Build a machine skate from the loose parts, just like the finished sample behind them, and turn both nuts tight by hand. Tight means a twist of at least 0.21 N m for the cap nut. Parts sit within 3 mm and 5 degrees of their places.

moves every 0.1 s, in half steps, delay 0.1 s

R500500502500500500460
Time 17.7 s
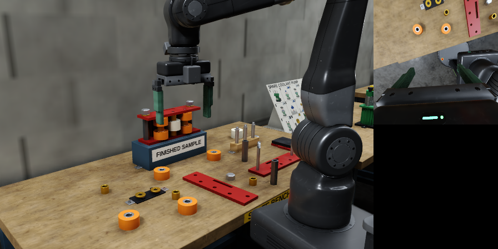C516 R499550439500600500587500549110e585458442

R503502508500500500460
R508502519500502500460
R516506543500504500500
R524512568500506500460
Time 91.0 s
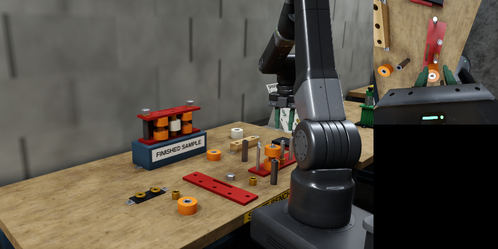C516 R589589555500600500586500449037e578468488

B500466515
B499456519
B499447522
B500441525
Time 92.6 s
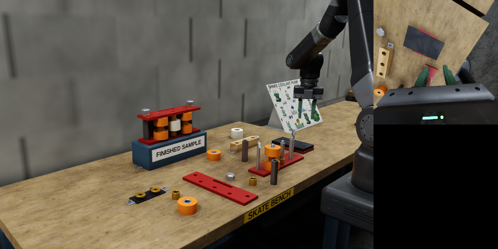C516 R622590593500600500595500468037e625468525

hold
hold
hold
hold
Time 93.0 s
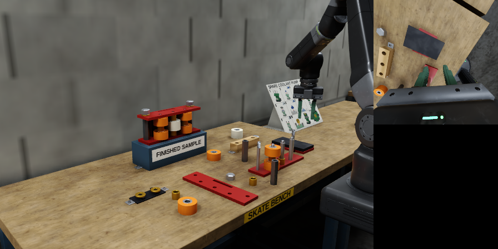C516 R622590593500600500595500468037e625468525

R490502505500500500537
R479504516
R463510531
R448514545500498500500
R434518554
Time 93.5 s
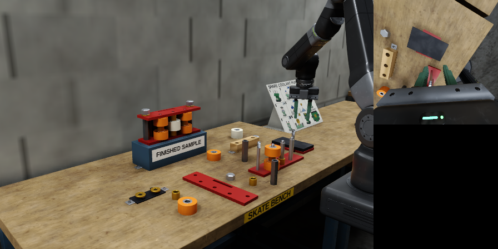C516 R619590596500600500595500468037e623470528

R427520559
R425520563502498500500
R425518563
R427518561500498502500
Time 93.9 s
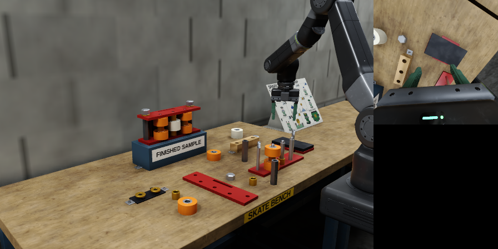C516 R604595609501600499595499469074e614479539

R427520561
R427520563502498502500
R425520563
R427518561502498500500
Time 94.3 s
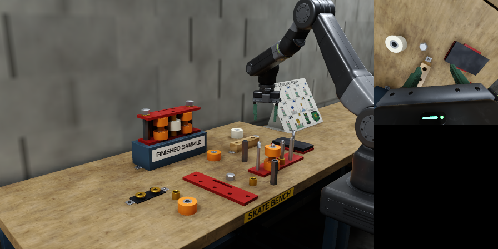C516 R585600625500600500596500471074e604490550

R427520561
R427522561500498502500
R431524558
R444528547502498500500
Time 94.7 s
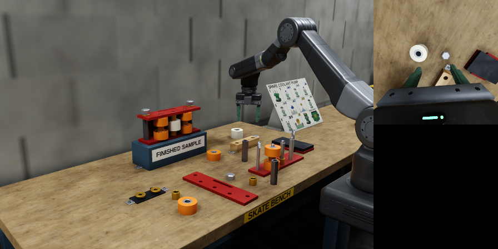C516 R569605639500600500596500472074e595506559

R459534534
R477532518
R492524505
R498510500
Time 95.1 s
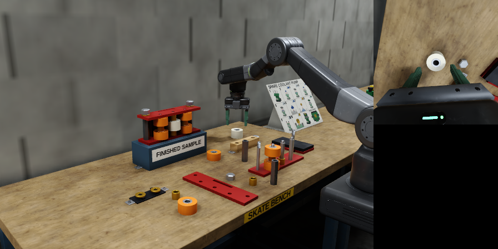C516 R559612647501600500596499473074e588521565

hold
hold
hold
R504504500
R508510501500500502500
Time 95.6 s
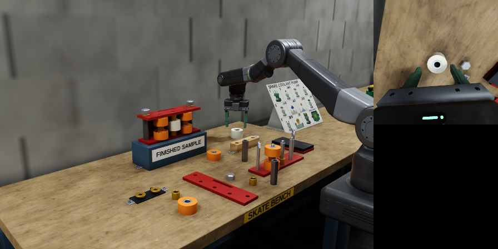C516 R559614648500600500596500473074e588522565

R508522501
R506532501
R504530500
R502518498
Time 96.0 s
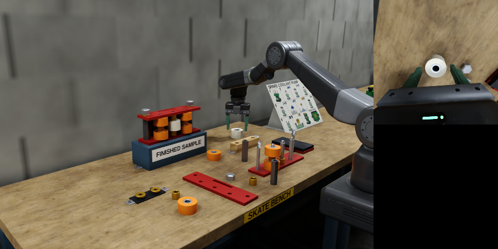C516 R560619648500600500596500473074e589524567

hold
R500500498
hold
R500500498500500500460
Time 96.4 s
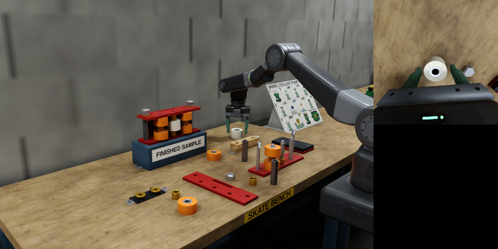C516 R560621648500600500596500473074e588526567

R500498498500500500460
R502498498500500500460
R502498498500500500460
R502498498500500500490
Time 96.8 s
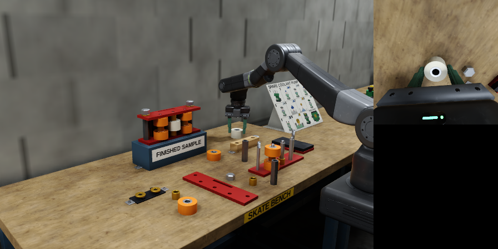C516 R560621648500600500596500473058e588526567

R500498498500500500490
R500498498500500500490
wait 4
R501488494
R503476488
R508460471
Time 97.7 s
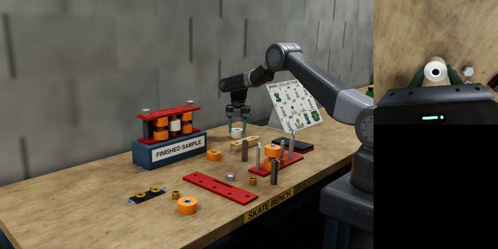C516 R560621648500600500596500473055e588525567

R514452453
R522456428
R526464409
R527468401
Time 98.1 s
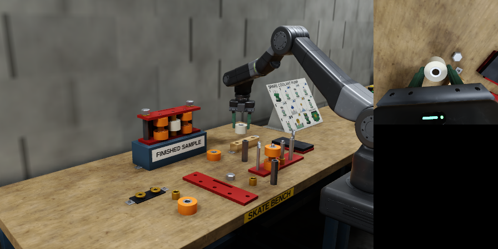C516 R564612636499600500596501473055e591510560

R527470401
R529470401
R529470401
R527472401
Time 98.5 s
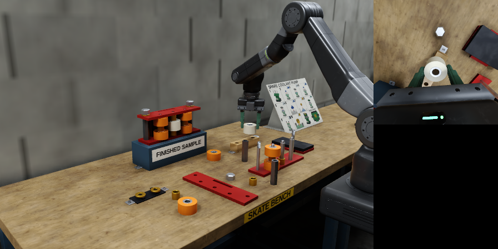C516 R570606617499600500596501473055e596492547

R527472401
R529472401
R529472401
R530472403
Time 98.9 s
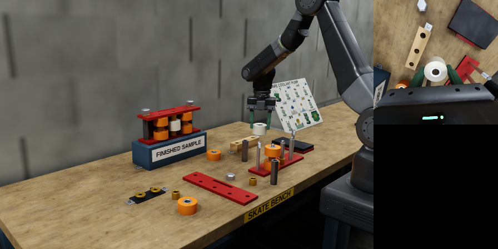C516 R576601595499600500596501473055e601478532

R530472403
R529474401
R527476401
R526482407
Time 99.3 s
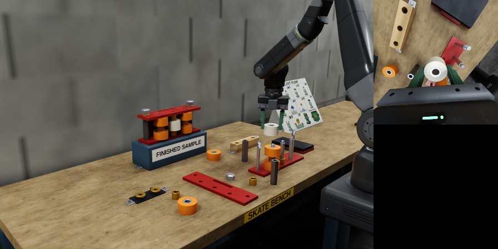C516 R582595574500600500596501473055e609468516

R525488418
R519492440
R511494463
R507498483
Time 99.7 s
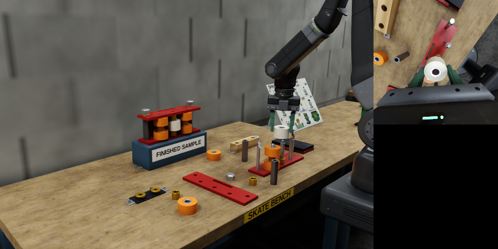C516 R588592555500600500596500473055e616463504

hold
R500498500
hold
hold
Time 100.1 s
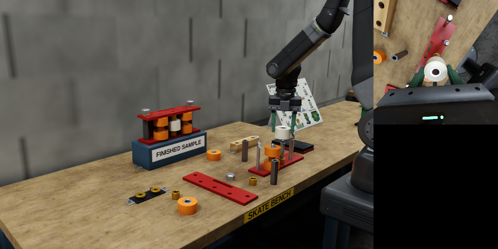C516 R588592554500600500596500473055e617462502

R504506502
R508514503
R506524503
R504532502
R502544500
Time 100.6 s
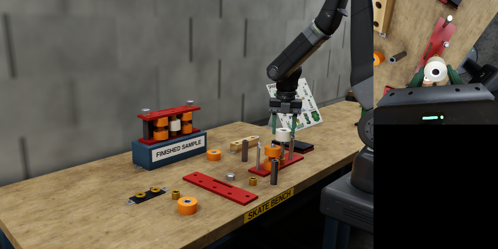C516 R589596555500600500596500473055e615463505

R500554500
R500558500
R502554498
R502536498
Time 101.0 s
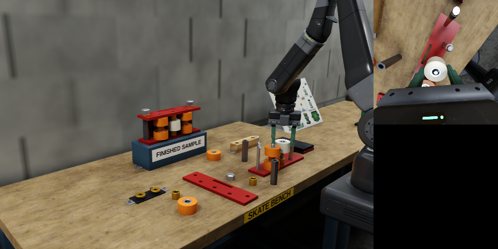C516 R589606555500600500596500473055e607468513

R502516498
R502504498
hold
hold
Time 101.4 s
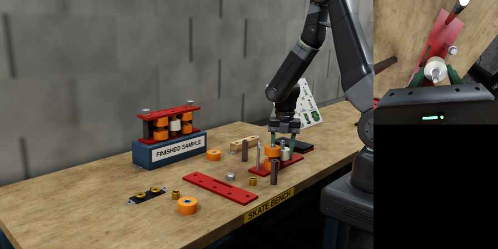C516 R589613555500600500596500473055e603471517

hold
hold
hold
R502498500
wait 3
R502500498500500500512
hold
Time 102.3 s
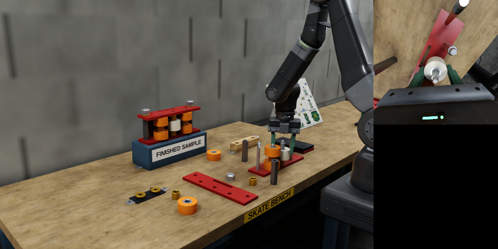C516 R589613555500600500596500473055e603471517

hold
hold
hold
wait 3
R500486500
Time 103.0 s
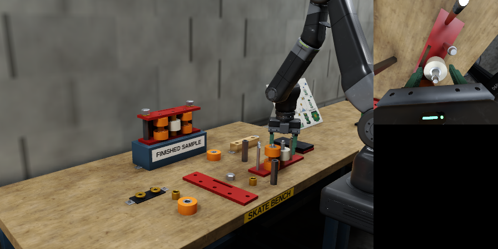C516 R589613555500600500596500473067e603471517

R500468498
R497446492
R491432487500500500476
R475434470
